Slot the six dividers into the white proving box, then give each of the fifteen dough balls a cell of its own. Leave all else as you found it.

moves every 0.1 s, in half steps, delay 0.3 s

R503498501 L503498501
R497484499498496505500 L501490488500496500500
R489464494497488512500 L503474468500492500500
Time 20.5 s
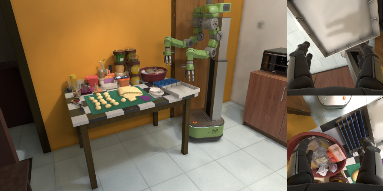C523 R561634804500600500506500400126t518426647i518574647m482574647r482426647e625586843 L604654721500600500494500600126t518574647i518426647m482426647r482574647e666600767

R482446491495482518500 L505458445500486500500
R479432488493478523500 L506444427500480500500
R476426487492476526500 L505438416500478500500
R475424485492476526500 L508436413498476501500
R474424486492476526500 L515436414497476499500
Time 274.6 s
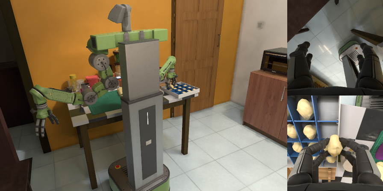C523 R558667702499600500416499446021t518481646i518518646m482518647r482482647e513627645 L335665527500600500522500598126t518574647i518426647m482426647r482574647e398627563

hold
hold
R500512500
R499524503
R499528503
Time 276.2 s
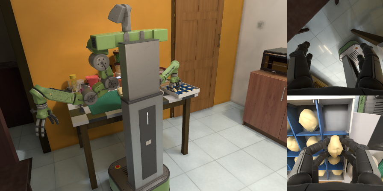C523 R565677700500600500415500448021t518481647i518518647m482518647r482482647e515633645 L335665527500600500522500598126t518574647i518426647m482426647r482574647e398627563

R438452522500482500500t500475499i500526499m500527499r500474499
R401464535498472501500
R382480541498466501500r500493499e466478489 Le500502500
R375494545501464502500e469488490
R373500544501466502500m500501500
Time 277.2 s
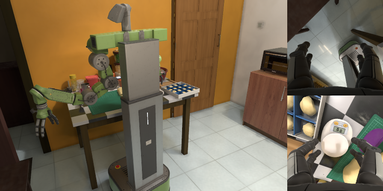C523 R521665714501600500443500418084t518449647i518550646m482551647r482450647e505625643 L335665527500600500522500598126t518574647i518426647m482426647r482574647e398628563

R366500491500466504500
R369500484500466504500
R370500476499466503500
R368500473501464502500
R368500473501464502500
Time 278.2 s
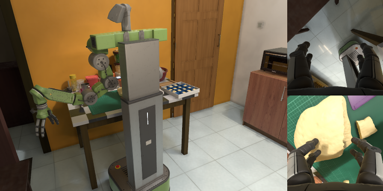C523 R450665708501600500504500400084t518449647i518550646m482551647r482450647e492626646 L335665527500600500522500598126t518574647i518426647m482426647r482574647e398628563

R370498472500466504500
R369498475502466504500
R368498473502466504500
R368500473499466503500
R371510474499464503500e414458514 Le500502500
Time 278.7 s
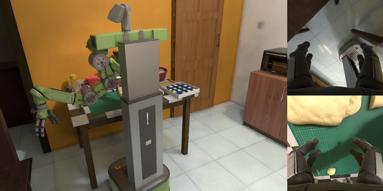C523 R415665700501600500536499407084t518449647i518550646m482551647r482450647e474624653 L335665527500600500522500598126t518574647i518426647m482426647r482574647e398628563

R373520473500464504500e414458509
R384526474500468504500
R398526479502472504500
R421520486502478504500
R445516490500486504500
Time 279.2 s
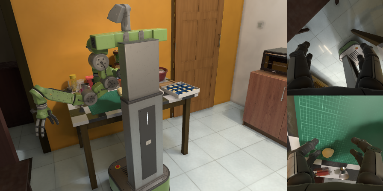C523 R380669692501600499564499423085t518449647i518550646m482551647r482450647e450615658 L335665527500600500522500598126t518574647i518426647m482426647r482574647e398628563

R471506496500494504500
R493500499502498504500
R503498501
hold
hold
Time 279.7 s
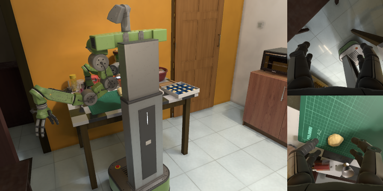C523 R364673689501600500575499434085t518449647i518550646m482551647r482450647e435605659 L335665527500600500522500598126t518574647i518426647m482426647r482574647e398628563

hold
hold
hold
R504496500
hold
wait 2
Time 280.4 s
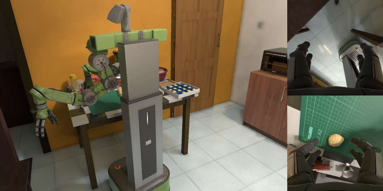C523 R364673689500600500575500434085t518449647i518550646m482551647r482450647e435606659 L335665527500600500522500598126t518574647i518426647m482426647r482574647e398628563

R502514499500490500500t500506500i500494500m500494500r500505500
R504532498500480500500t500512500i500488500m500489500r500511500
R504540498500478500500t500512500i500488500m500488500r500512500
R504538500501482502500i500488500m500488500r500512500
R503528501499490503500t500505500i500488500m500488500r500512500
R503520501t500509500i500488500m500488500r500512500
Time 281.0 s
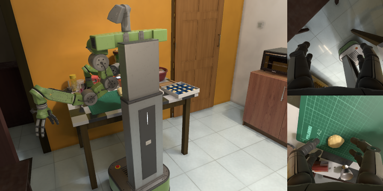C523 R364676689500600500579500439075t518455647i518545646m482546647r482454647e435607659 L335665527500600500522500598126t518574647i518426647m482426647r482574647e398628563

R502510499t500511500i500488500m500488500r500512500
Rt500512500i500495500m500490500r500505500
Rt500505500i500495500m500495500r500505500
Rt500505500i500496500m500496500r500505500
Rt500502499i500496499m500496499r500505499
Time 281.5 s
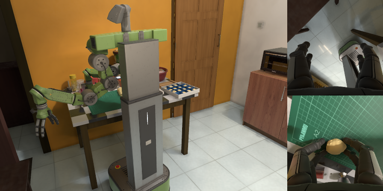C523 R364684690500600499584500446043t518469647i518528647m482529647r482471647e434608660 L335665527500600500522500598126t518574647i518426647m482426647r482574647e398628563

Rt500504499i500494498m500494498r500506498
Rt500504499i500494498m500494498r500506498
Ri500495499
hold
R504494498m500496500
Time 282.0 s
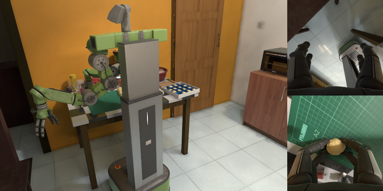C523 R364684689500600500584500446030t518477646i518523646m482522646r482477646e434608660 L335665527500600500522500598126t518574647i518426647m482426647r482574647e398628563

R504480498i500497500
R504462500t500502500r500504500
R512446503500502500500i500497499m500496499
R529440504500508500500t500503499i500496499r500504499
R558438511500518500500r500504499
R590444518499526498500t500502500i500498500m500498500r500503500
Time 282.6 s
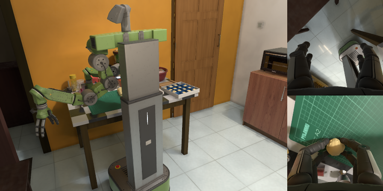C523 R364680689499600500584500446026t518478646i518520646m482520646r482479646e435608659 L335665527500600500522500598126t518574647i518426647m482426647r482574647e398628563

R612460523499530498500t500501500i500499500r500502500
R624476524499532498500m500499500r500501500
R628488524499534498500
R626496525499534498500i500499500
R627500527498534496500
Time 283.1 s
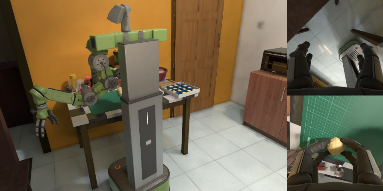C523 R381665693499600500573501432024t518480646i518520646m482519646r482480647e450614658 L335665527500600500522500598126t518574647i518426647m482426647r482574647e398628563

R629502526498534496500
R630502528498534496500t501500500i500499500
R629502526499534498500m500499500r500501500
R629500526501534497500
R629500526500534496500
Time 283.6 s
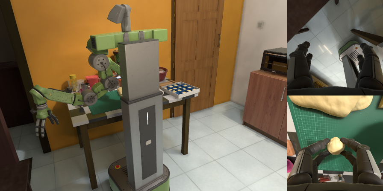C523 R415664700498600500549501413025t518480646i518520646m482519646r482480647e473622654 L335665527500600500522500598126t518574647i518426647m482426647r482574647e397628563

R629500526498534496500
R629502526499534498500
R629502526499532498500
R630502528499532498500
R629502526501534497500
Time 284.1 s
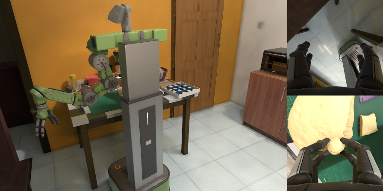C523 R448664708499600500520500402025t519479646i518520647m482520647r482479647e490624647 L335665527500600500522500598126t518574647i518426647m482426647r482574647e397628563

R630502524501534497500
R633500520499534498500
R632502514498534496500
R630502504498534496500
R632500494501534497500
